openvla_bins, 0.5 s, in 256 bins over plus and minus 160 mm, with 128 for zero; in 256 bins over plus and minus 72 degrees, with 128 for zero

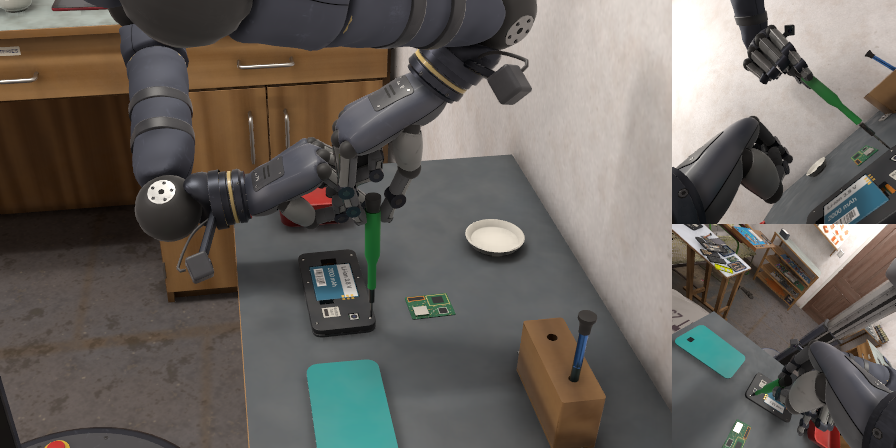R 36 -13 855, -2 83 56, -98 9 -17, 2, tips 16 35 124, 16 59 125, 6 45 63, -10 43 56, -22 42 50. L 36 -20 985, 85 30 43, -50 68 53, 0, tips 21 -44 80, 18 -48 125, 6 -43 74, -10 -40 67, -22 -39 60. Base. Camera 1489, -1 -83 -56

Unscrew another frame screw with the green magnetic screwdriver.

129 127 127 128 196 173 0 128 128 128 128 128 128 128 128 128 128 128 128 128 128 128 128 128 128 128 128 128 0 128 128 128 128 128 128 128 128 128 128 128 128 128 128 128 128 128 128
